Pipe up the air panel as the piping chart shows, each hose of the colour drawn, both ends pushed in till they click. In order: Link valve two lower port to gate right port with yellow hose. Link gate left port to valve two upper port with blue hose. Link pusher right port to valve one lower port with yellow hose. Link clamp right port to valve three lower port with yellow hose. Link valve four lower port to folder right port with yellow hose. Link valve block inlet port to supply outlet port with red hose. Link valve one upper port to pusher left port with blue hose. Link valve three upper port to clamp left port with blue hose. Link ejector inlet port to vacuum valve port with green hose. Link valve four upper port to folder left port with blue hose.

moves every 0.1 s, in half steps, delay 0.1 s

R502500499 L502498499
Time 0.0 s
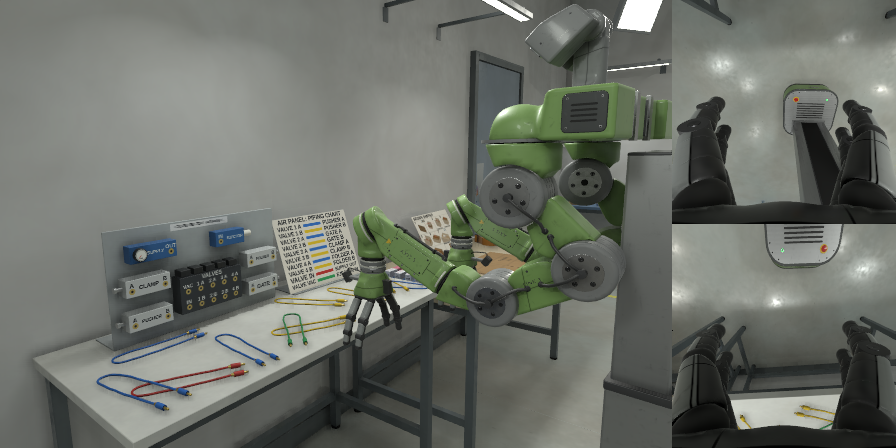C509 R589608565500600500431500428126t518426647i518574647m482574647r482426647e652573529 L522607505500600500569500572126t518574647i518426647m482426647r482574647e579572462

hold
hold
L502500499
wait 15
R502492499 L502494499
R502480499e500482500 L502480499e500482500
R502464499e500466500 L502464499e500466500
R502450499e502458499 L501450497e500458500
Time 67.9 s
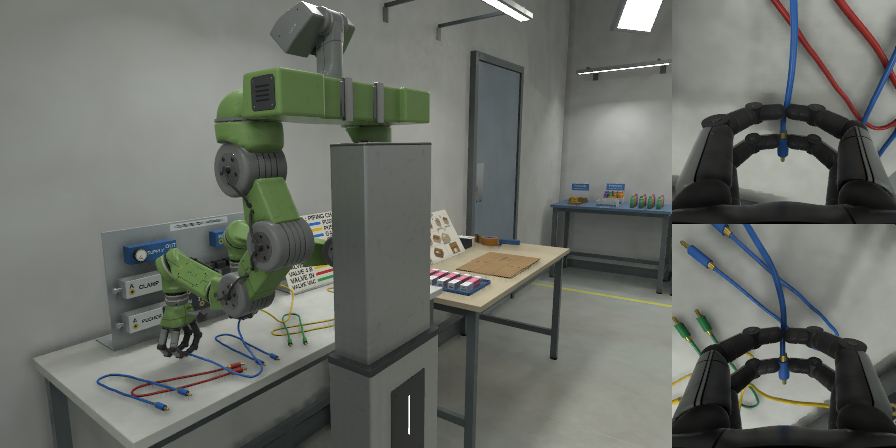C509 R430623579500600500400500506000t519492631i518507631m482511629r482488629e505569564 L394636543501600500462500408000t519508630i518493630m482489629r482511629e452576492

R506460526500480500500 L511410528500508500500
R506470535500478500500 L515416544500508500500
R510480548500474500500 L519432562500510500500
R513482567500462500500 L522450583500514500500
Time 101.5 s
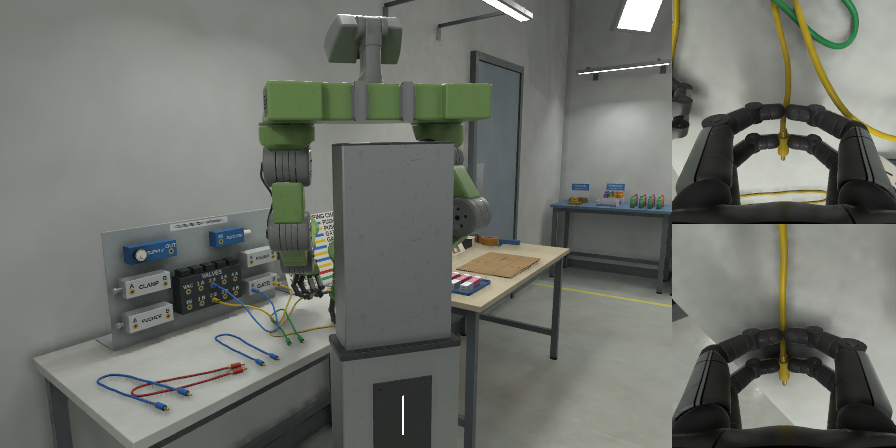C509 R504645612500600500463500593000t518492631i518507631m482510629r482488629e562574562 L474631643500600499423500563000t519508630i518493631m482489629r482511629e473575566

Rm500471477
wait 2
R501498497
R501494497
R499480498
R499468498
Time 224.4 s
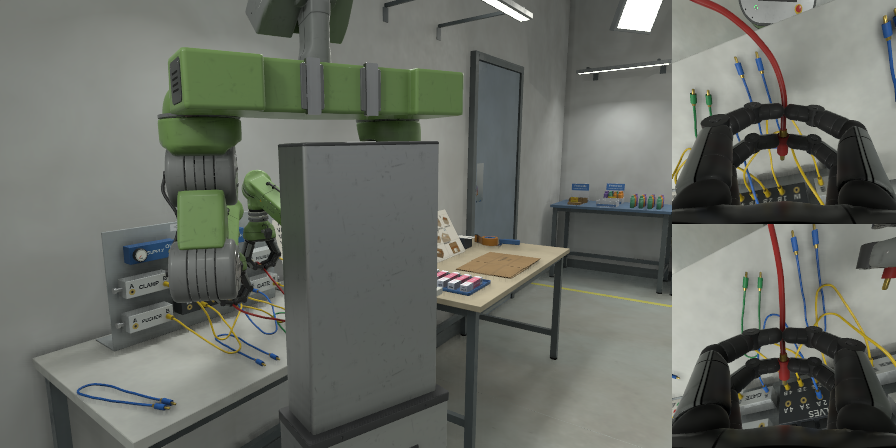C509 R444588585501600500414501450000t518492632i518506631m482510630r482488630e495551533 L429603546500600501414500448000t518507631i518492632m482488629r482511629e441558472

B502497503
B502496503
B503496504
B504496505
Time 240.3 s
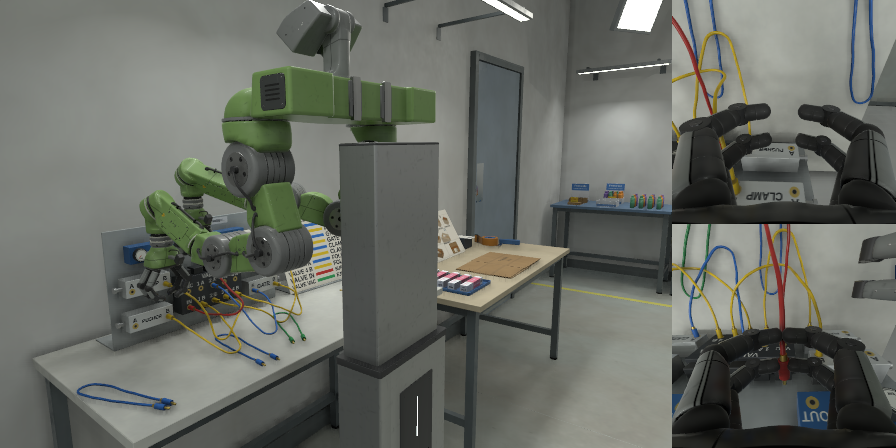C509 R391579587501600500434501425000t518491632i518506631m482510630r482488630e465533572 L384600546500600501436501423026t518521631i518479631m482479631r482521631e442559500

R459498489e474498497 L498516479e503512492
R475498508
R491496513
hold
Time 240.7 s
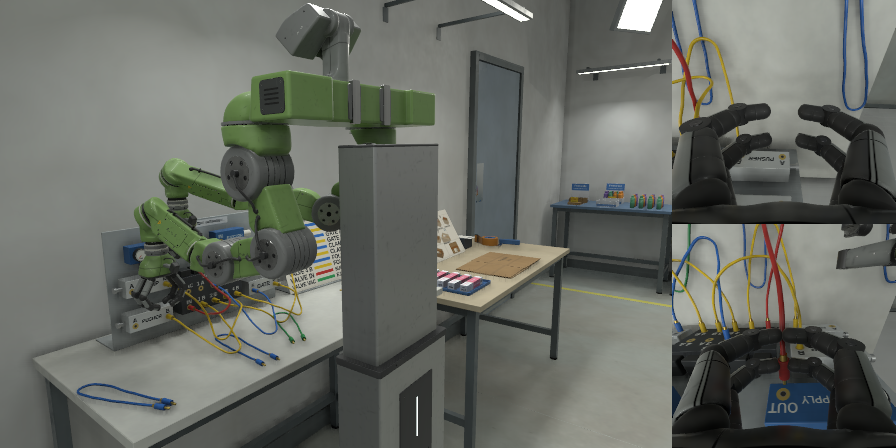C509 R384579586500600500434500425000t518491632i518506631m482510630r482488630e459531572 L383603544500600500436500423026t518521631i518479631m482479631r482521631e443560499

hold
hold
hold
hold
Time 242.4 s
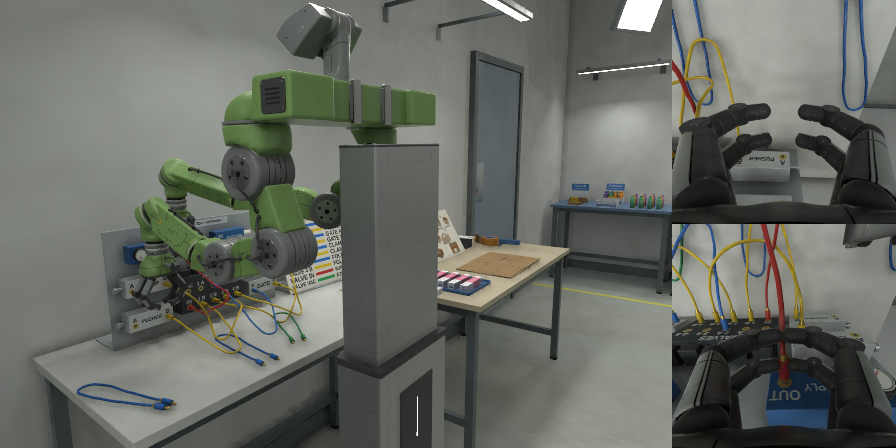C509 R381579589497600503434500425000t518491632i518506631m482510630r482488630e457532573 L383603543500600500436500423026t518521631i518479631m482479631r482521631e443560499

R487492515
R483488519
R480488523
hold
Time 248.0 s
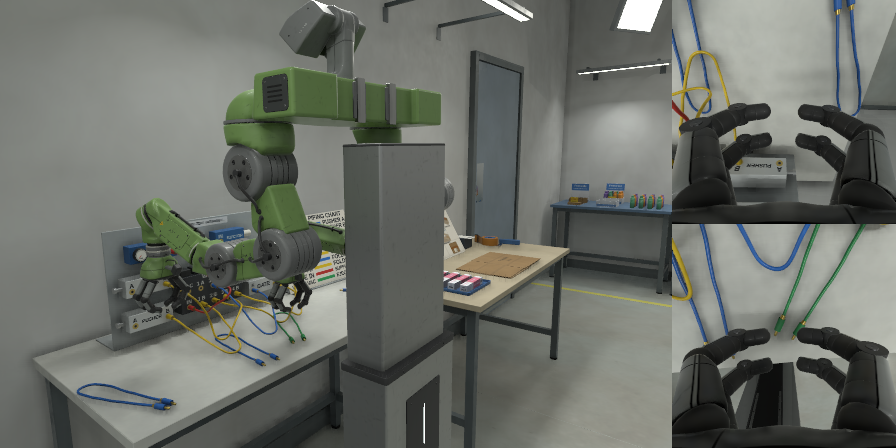C509 R467620578500600500572500570026t519479630i518521630m482521630r482479630e537560545 L388602533500600500436500424026t518521631i518479631m482479631r482521631e447560487

hold
hold
hold
hold
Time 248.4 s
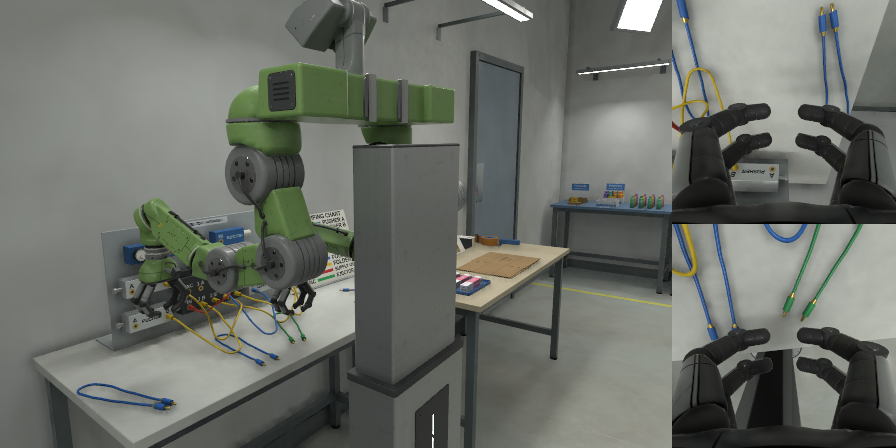C509 R468620574500600501572499569026t519479630i518521630m482521630r482479630e537560542 L389602530500600501435500424026t518521631i518479631m482479631r482521631e447560485

hold
hold
hold
hold
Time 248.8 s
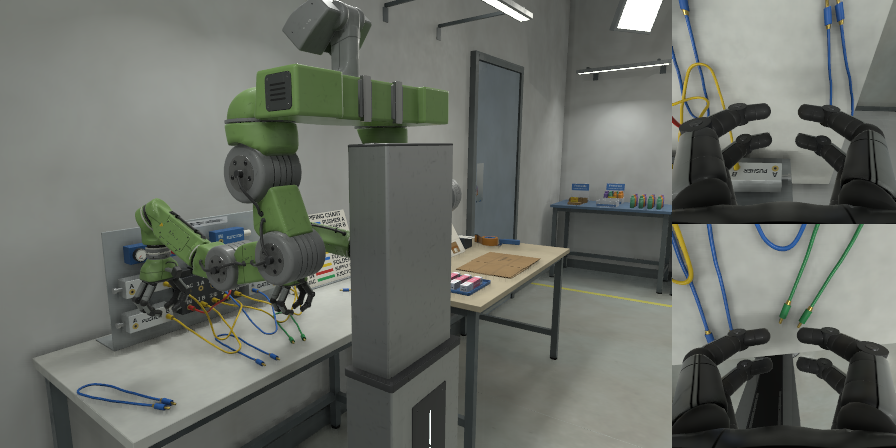C509 R468620576500600500572500569026t519479630i518521630m482521630r482479630e537560543 L389602531500600500435500424026t518521631i518479631m482479631r482521631e448560486

L497502504
hold
R499502503 L500502504500498500500
R489508487 L508502498500486500500
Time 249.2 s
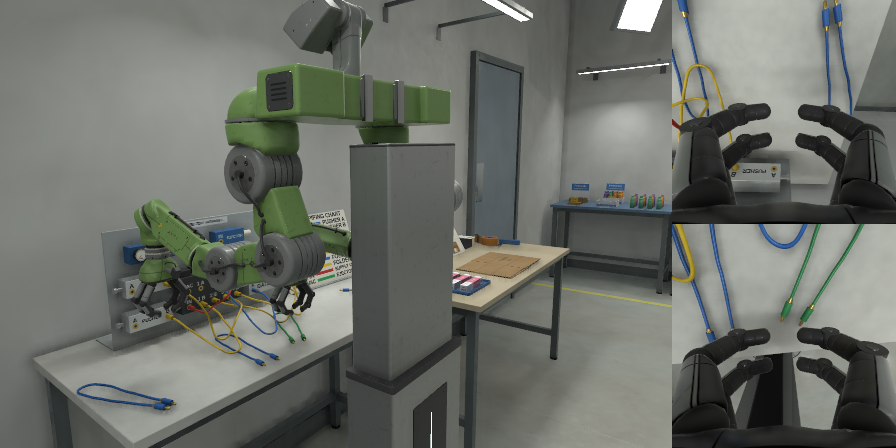C509 R467620576500600500572500569026t519479630i518521630m482521630r482479630e537560543 L388603531500600500435500424026t518521631i518479631m482479631r482521631e447560486

R478516468 L516502492500468500500
R459530447 L524508490500444500500
R441540433 L531514491500426500500
R437542435 L532516493500420500500
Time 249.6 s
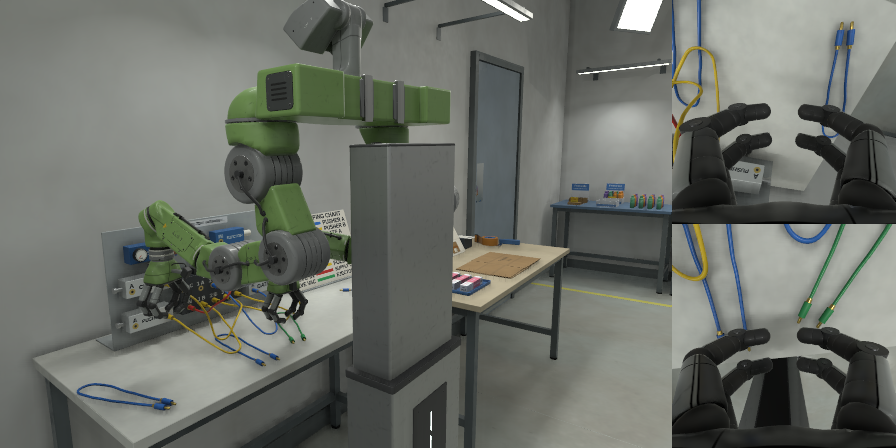C509 R459626566501600500572499570026t519479630i518521630m482521630r482479630e532562545 L393605530500600500468500405026t518521631i518479631m482479631r482521631e451559483

R443538443 L530516494500420500500
R465524464 L530514494500420500500
R485510483 L530514494500418500500
L533514491500418500500
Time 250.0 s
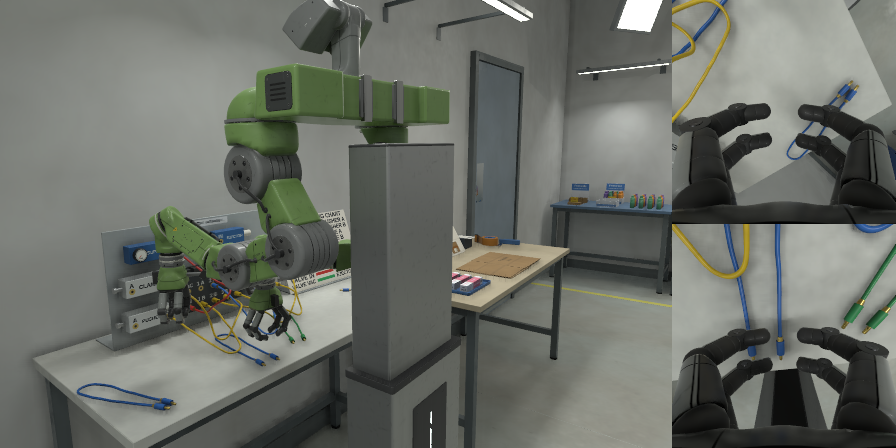C509 R451632558501600500572499569026t519479630i518521630m482521630r482479630e526564546 L399608529499600500527500404026t518521631i518479631m482479631r482521631e457558479

L533514491502418499500
L534514492502418499500
L532514493499418498500
L530516494499418498500
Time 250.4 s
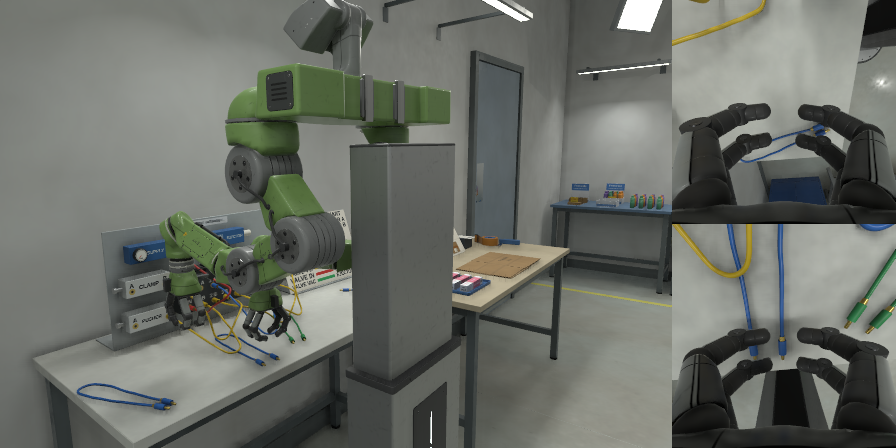C509 R451632558500600500572500569026t519479630i518521630m482521630r482479630e526564546 L405611528500600500572500431026t518521631i518479631m482479631r482521631e461559477

L532516493500416500500
L532514493500416500500
L531514491500418500500
L531514491502420499500
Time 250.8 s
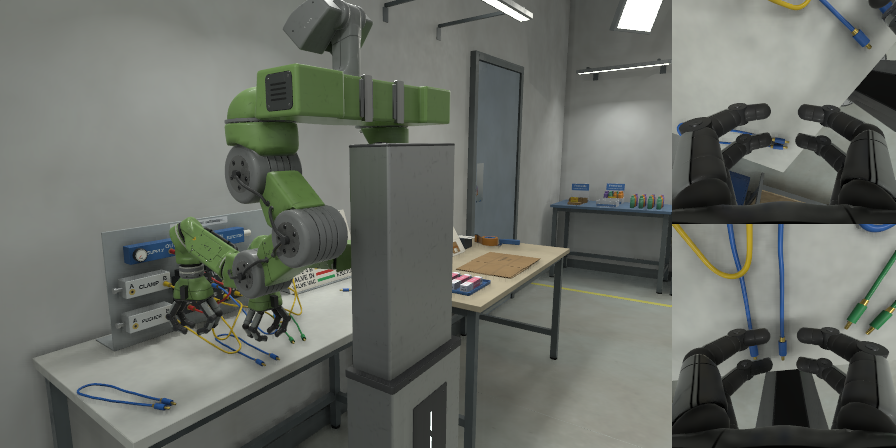C509 R451632558500600500572500569026t519479630i518521630m482521630r482479630e526564546 L412615526500600500600500493026t518521631i518479631m482479631r482521631e466560472

L532514493502420499500
L532514493500418500500
L532514493500418500500
L526512494500432500500
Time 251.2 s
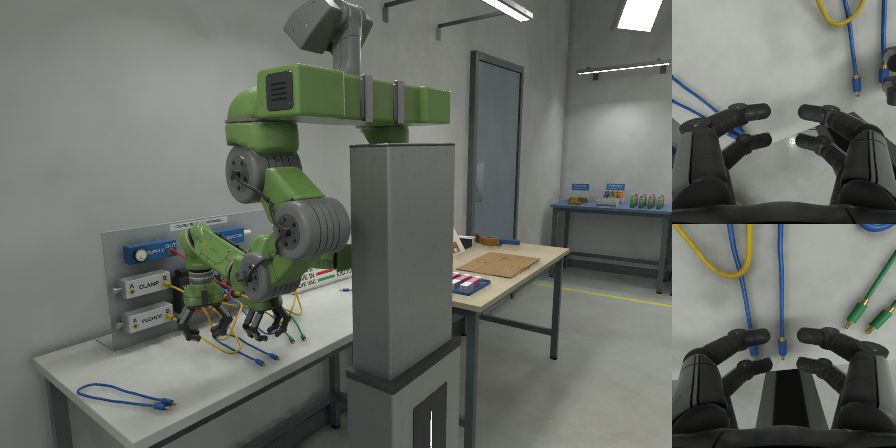C509 R451632558500600500572500569026t519479630i518521630m482521630r482479630e526564546 L418618525500600500590500544026t518521631i518479631m482479631r482521631e469560469

L520510495500450500500
L512504497500474500500
L504500498500490500500
L502500499
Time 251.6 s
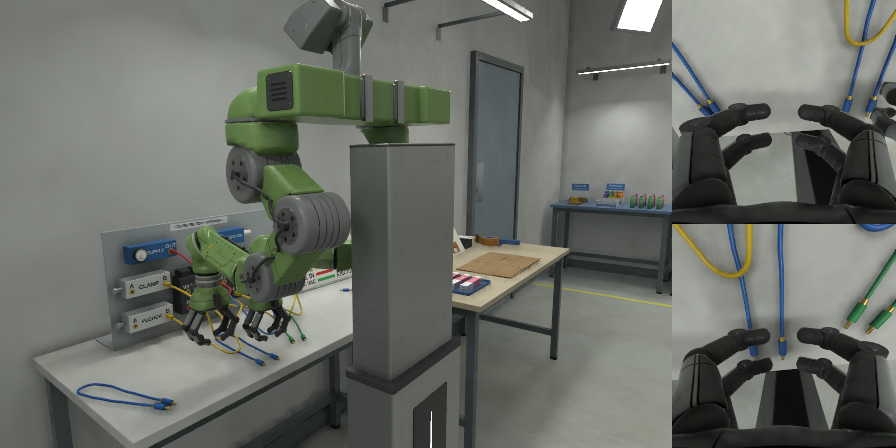C509 R451632558500600500572500569026t519479630i518521630m482521630r482479630e526564546 L421619525500600500572500569026t518521631i518479631m482479631r482521631e471560466

hold
hold
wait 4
R503512496t500501500i500499500m500499500r500501500
R504528494t500506498i500493497m500493497r500507497
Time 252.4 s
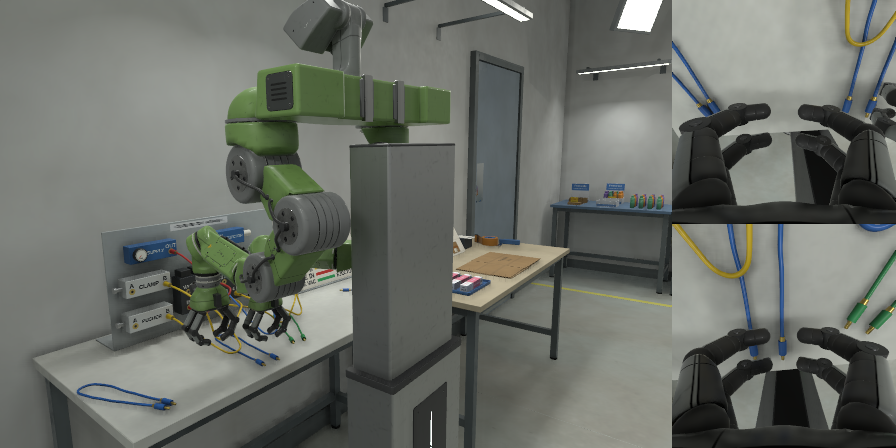C509 R451632558500600500572500569026t519479630i518521630m482521630r482479630e526565546 L421619525500600500572500569026t518521631i518479631m482479631r482521631e471560466

R505542493t500503500i500498500m500498500r500502500
R505548493499500503500t500504499i500495498m500494498r500505498
R505542496t500509496i500487493m500486493r500513493
R504532498t500499500i500498500m500498500r500502500 L503498496
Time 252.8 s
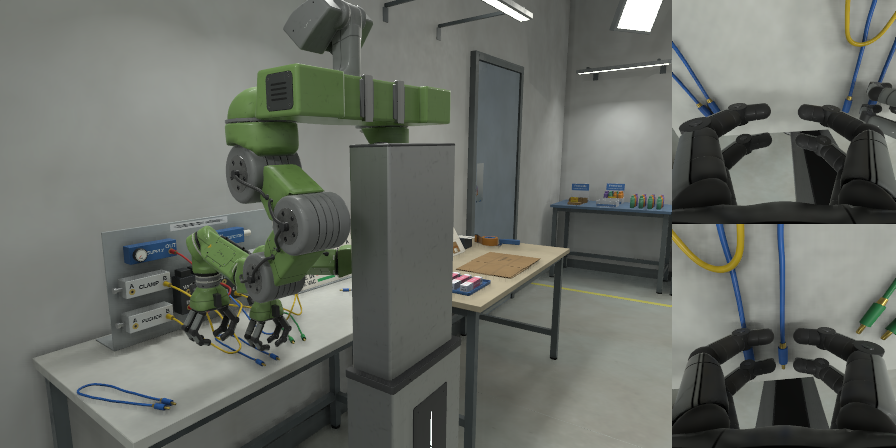C509 R451641556500600500572500569017t519484629i518516629m482516629r482484629e527568546 L421619525500600500572500569026t518521631i518479631m482479631r482521631e471560466

R502520499t500504498i500491497m500492497r500509497
R502510499t500494503i500508505m500508505r500492505 L502500499
Rt500497503m500507505r500492506
Rt500500503i500502504m500505504r500496506
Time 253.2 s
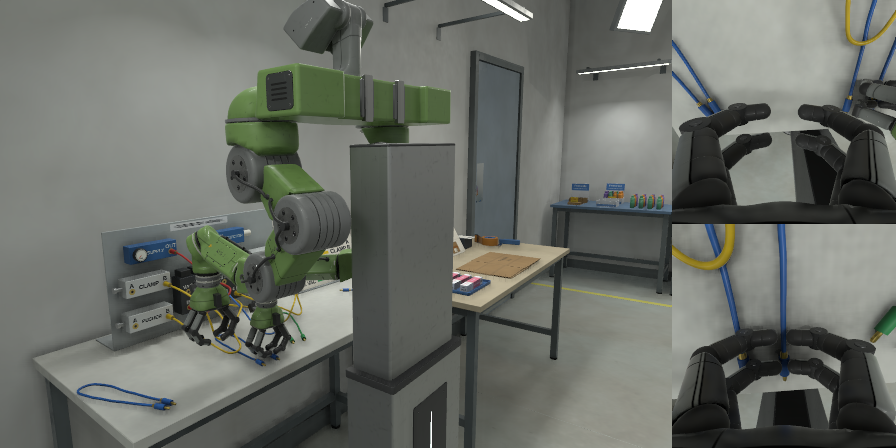C509 R451644556499600499572501569007t519487628i518510627m482511627r482490626e527569546 L421619524500600500572500569026t518521631i518479631m482479631r482521631e471560466

R502504499t500506501i500497501r500497502
R500500500t500507500i500496501
Rt500506500i500495500
Rt500504500i500495500
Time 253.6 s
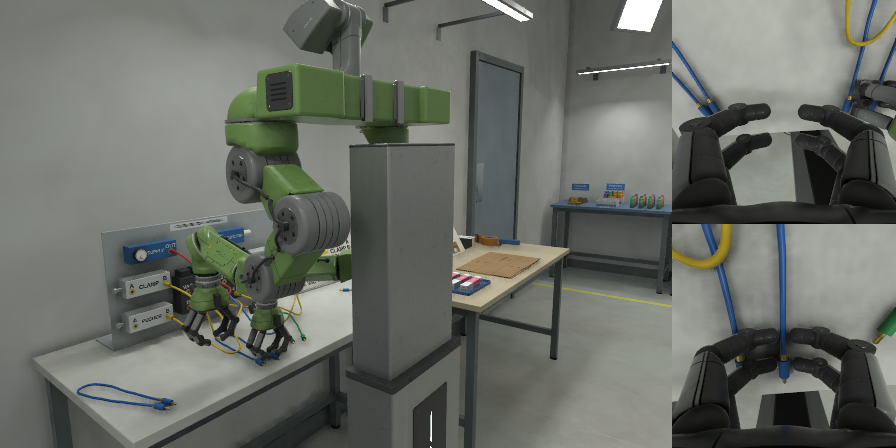C509 R451645556500600499572501569006t519490631i518512631m482516631r482484630e527569546 L421619524500600500572500569026t518521631i518479631m482479631r482521631e471560466

Rt500503500i500495500
Rt500503500i500495500
Rt500504499i500494499
Ri500493499
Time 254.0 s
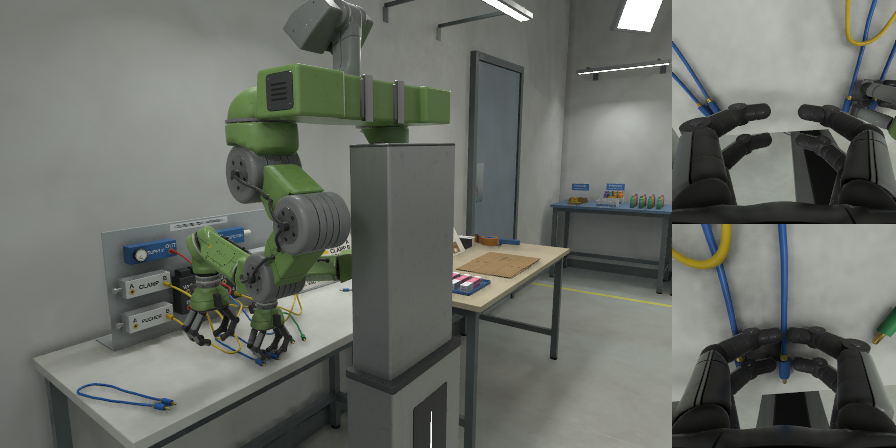C509 R451645556499600500572501569001t519492632i518509632m482516631r482483630e527569546 L421619524500600500572500569026t518521631i518479631m482479631r482521631e471560466

Rt500504496i500492495m500493497r500506498
Rt500513490i500480485m500480489r500519490
Rt500520483i500470473m500471479r500528480
Rt500522481i500469471m500473479r500527479
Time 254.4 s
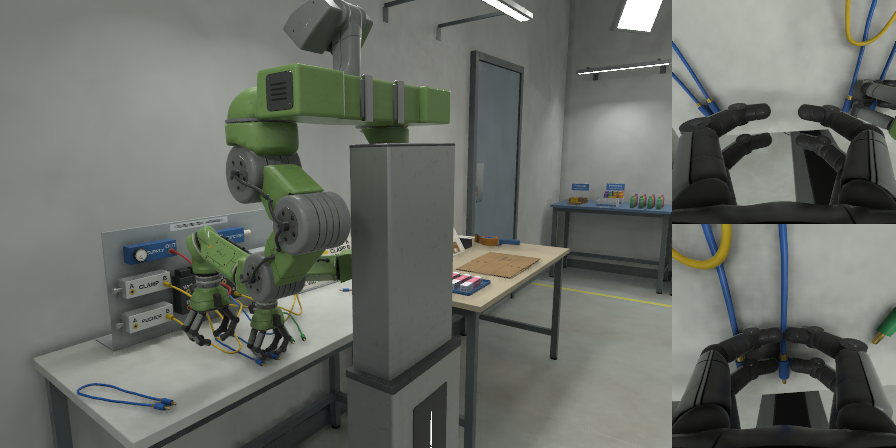C509 R451645556499600500572501569000t519492632i518508632m482512629r482487629e527569546 L421619524500600500572500569026t518521631i518479631m482479631r482521631e471560466

Ri500468471
Rr500528479
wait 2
R502500499
hold
R502498499
R502496499 L503498501
R502484499e500502500 L510494506
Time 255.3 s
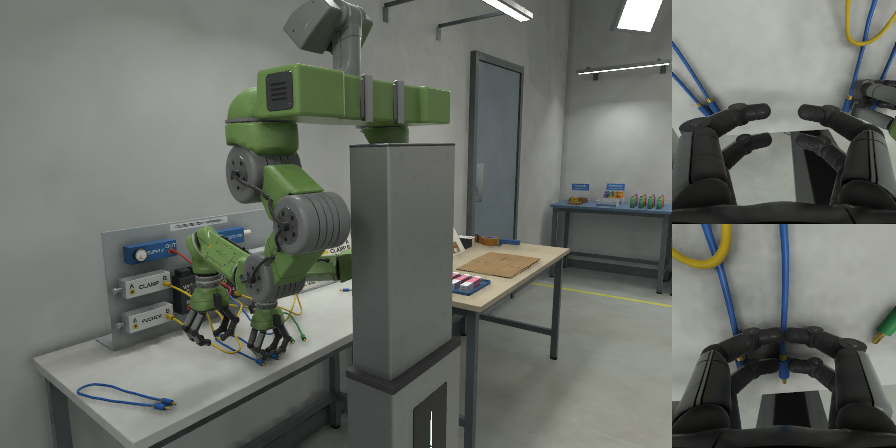C509 R452645556500600500572501569000t519492631i518508631m482512629r482487629e527569546 L421619525500600500572500569026t518521631i518479631m482479631r482521631e471560466

R501470502 L520492519
R509458518500492500500 L541488542
R518454538500482500500 L560486564
R531464563500470500500 L567498570
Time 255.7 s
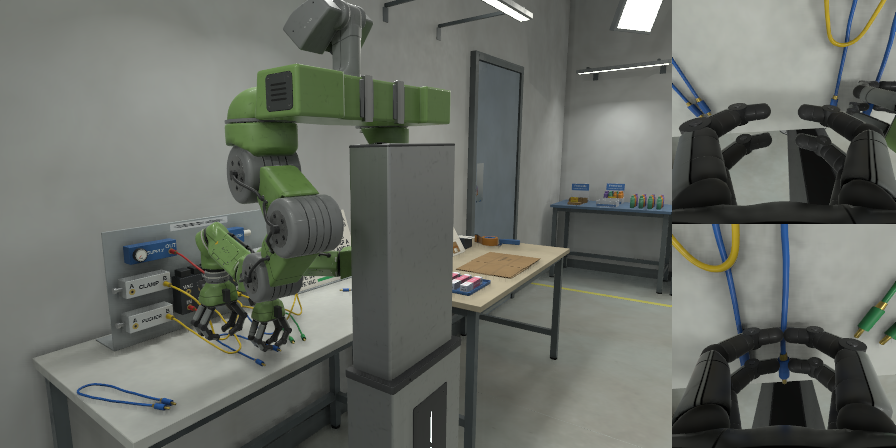C509 R452638559499600499569501572000t519492631i518508631m482512629r482487629e528568546 L427618531500600500572500569026t518521631i518479631m482479631r482521631e470560467

R538476584501460497500 L564518567
R545482596501454497500 L555548558501502497500
R545482596502454499500 L545570547
R536486578502462499500r500528478 L529562533502500499500
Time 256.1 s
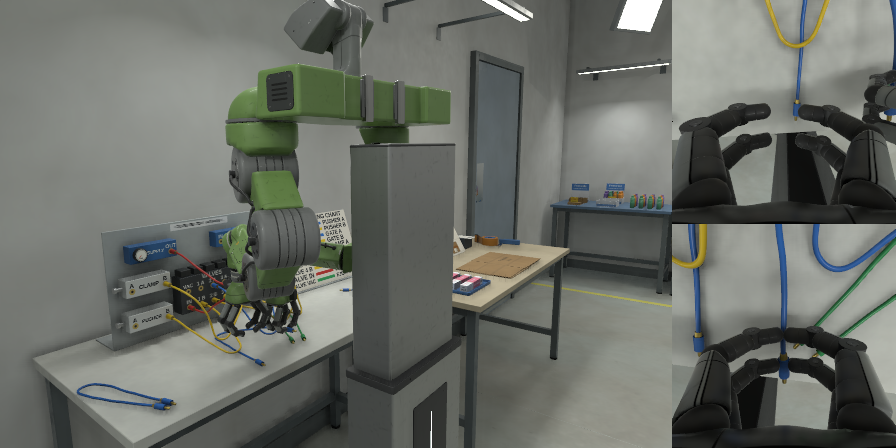C509 R460633577500600499545501589000t519492631i518508631m482512629r482487629e531567546 L439624544500600499573501569026t518521631i518479631m482479631r482521631e467562472

R524490555502474499500 L518540518
R514494529502486499500 L509518505
Le500532500
L501500497
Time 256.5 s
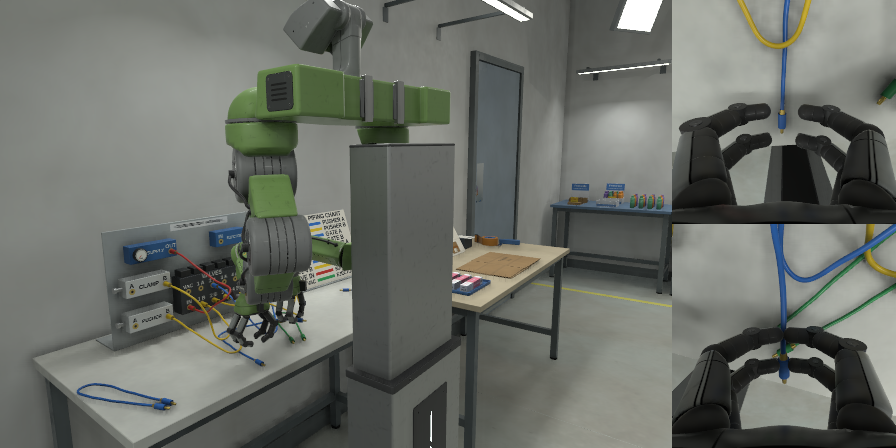C509 R465632587500600499530501596000t519492631i518508631m482512629r482487629e530567546 L443632548500600500572500569026t518521631i518479631m482479631r482521631e466566475

R501498497 Le499526503
hold
hold
L501514497t500498500i500502500m500502500r500498500
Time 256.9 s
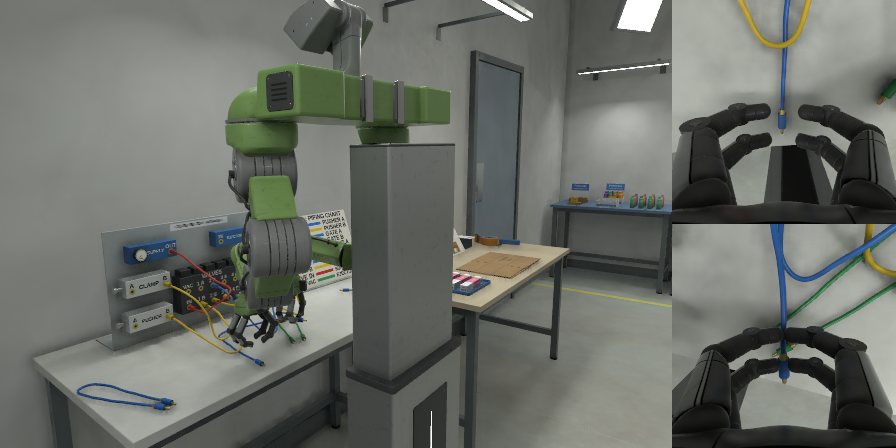C509 R465631587500600500530500595000t519492631i518508631m482512629r482487629e530567546 L443632548500600500572500569026t518521631i518479631m482479631r482521631e466568475

L500530496t500496499i500503499m500504499r500496499
L500542496t500498500i500502500m500502500r500498500
L500546496
L501542497
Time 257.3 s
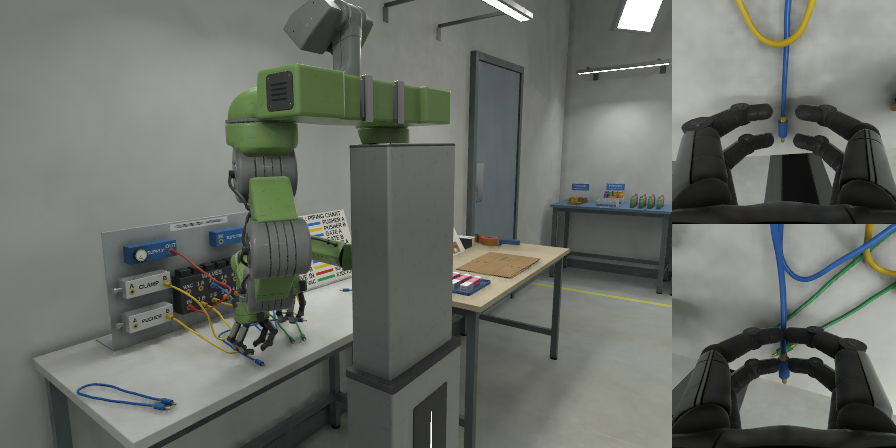C509 R465631587500600500530500595000t519492631i518508631m482512629r482487629e530567546 L442640548500600500572500569022t518518630i518481630m482481631r482519631e466570475

L501534497
L501520497
L501510497
hold
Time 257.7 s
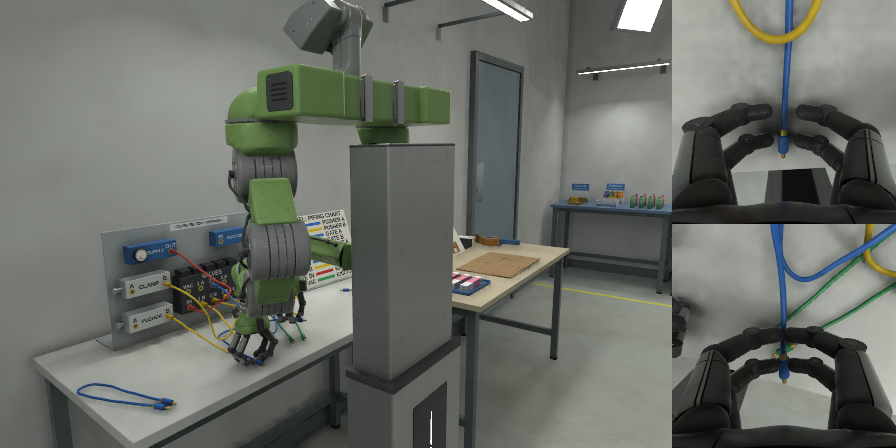C509 R465631587500600500530500595000t519492631i518508631m482512629r482487629e530567546 L442645548500600500573500569022t518519631i518481630m482481631r482519631e466572475

hold
Lt500499500i500503500m500503500r500497500
L502500499t500496500i500505500m500505500r500495500
Lm500505500r500495500
Lt500496500i500505500m500505500r500495500
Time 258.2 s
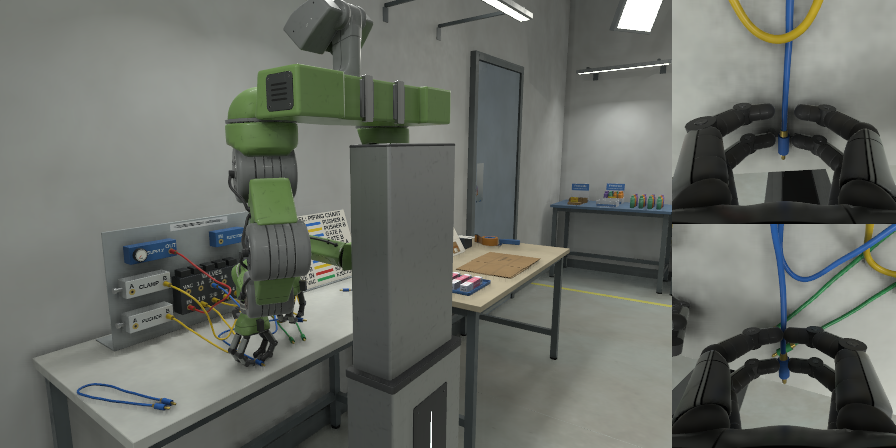C509 R465631587500600500530500595000t519492631i518508631m482512629r482487629e530567546 L442645548500600500573500569015t518516631i518485630m482485631r482515631e466572475

Lt500497500i500505500m500505500r500495500
Lt500497500i500505500m500505500r500495500
Lt500496500i500505500m500500499r500500499
Lt500496500i500505500
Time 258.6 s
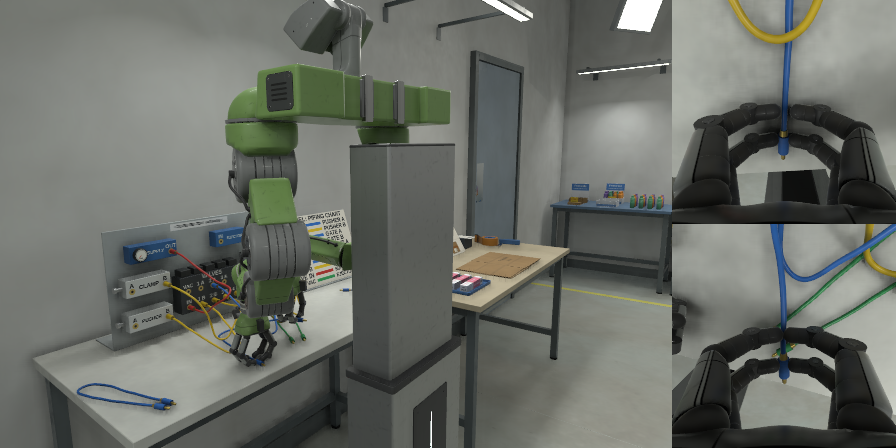C509 R465631587500600500530500595000t519492631i518508631m482512629r482487629e530567546 L442645548500600500573500569007t518513631i518489631m482487632r482513632e466572475

Lt500496500i500505500
Lt500496500i500505500
Lt500496500i500505500
Lt500495499i500506499
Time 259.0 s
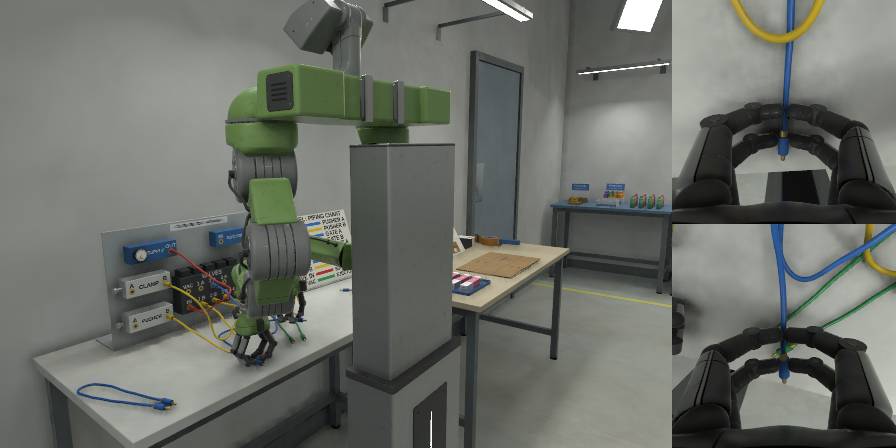C509 R465631587500600500530500595000t519492631i518508631m482512629r482487629e530567546 L442645548500600500573500569001t518509632i518492632m482486631r482514630e466572475

Lt500495496i500508495m500507497r500493497
Lt500487489i500520484m500519488r500481488
Lt500479482i500530473m500528478r500472479
Lt500478480i500531470m500529476r500471476
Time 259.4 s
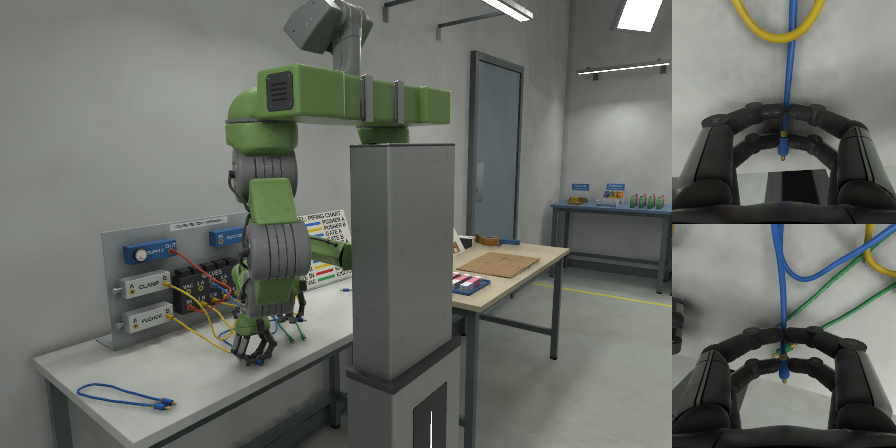C509 R465631587500600500530500595000t519492631i518508631m482512629r482487629e530567546 L442645548500600500573500569000t518509632i518493631m482488630r482512629e466572475

Lt500478481i500531471
Lm500529477r500471477
Lt500478481
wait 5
L502494499
L502482499
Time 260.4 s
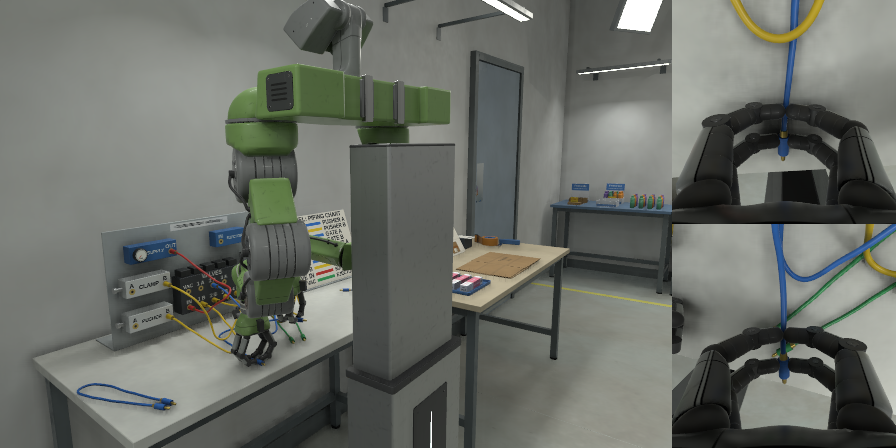C509 R465631587500600500530500595000t519492631i518508631m482512629r482487629e530567546 L442645548500600500573500569000t518509632i518493631m482489629r482511630e466572475

L501470497
L501462497
L500462500
L502476499
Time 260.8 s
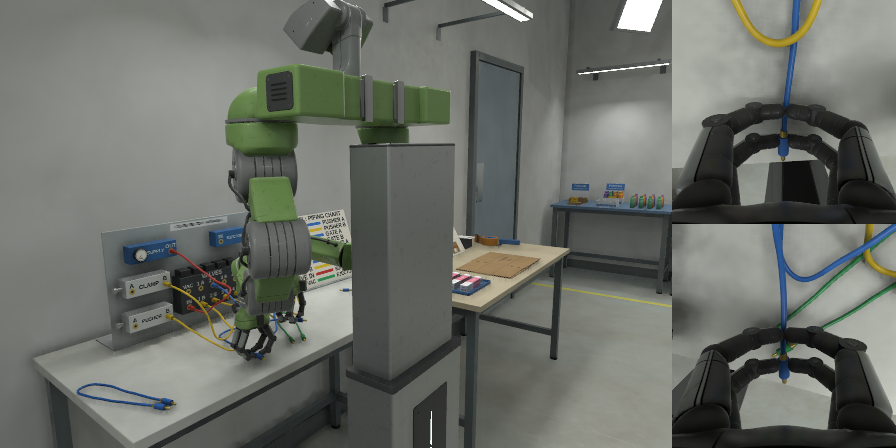C509 R465631587500600500530500595000t519492631i518508631m482512629r482487629e530567546 L442640548500600500572500569000t518509632i518493631m482489629r482511630e466570474

hold
L502498499
hold
R501498497500496500500 L499498498500502500500
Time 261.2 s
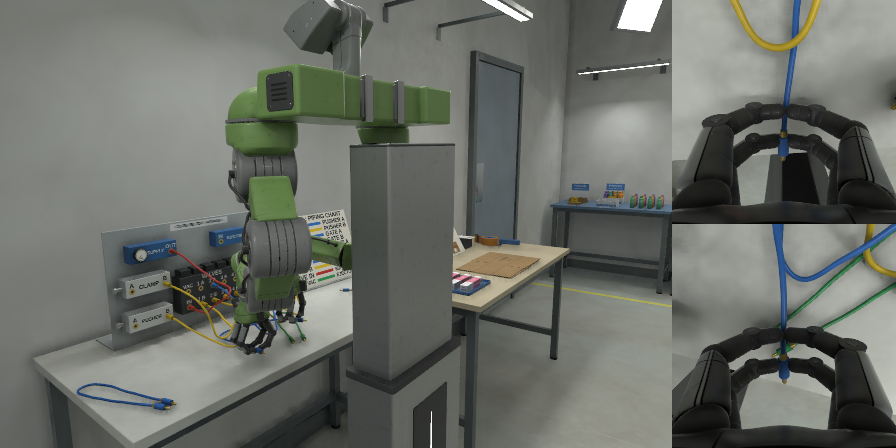C509 R465631587500600500530500595000t519492631i518508631m482512629r482487629e530567546 L443637548500600500573500569000t518509632i518493631m482489629r482511630e466569474

R502496499500482500500 L497494495500516500500
R503492501500466500500 L496488491500534500500
R504488503500446500500 L493482486500556500500
R504484505500430500500 L489478483500572500500
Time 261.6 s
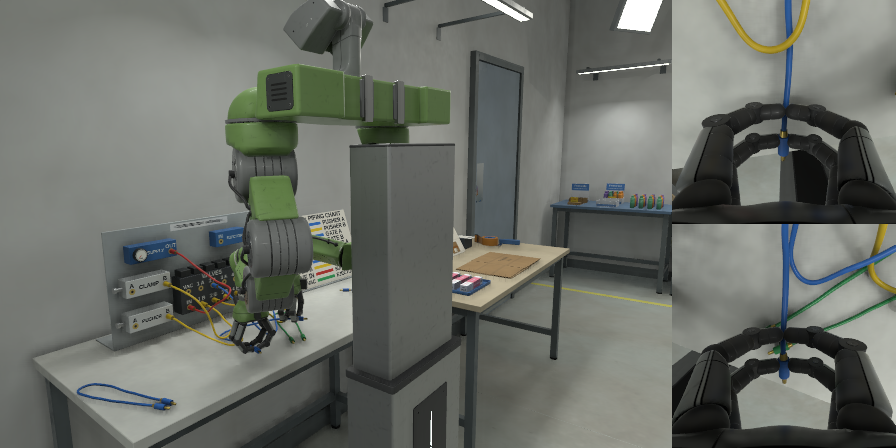C509 R465630587500600500512500599000t519492631i518508631m482512629r482487629e530568546 L442635547500600500583500555000t518509632i518493631m482489629r482511630e467569474

R504482505500424500500 L489476483500576500500
R503482505500422500500 L489476483500576500500
R503484505500422500500 L489476481500578500500i500531471
R504484505500422500500t499522481 L489476481500580500500
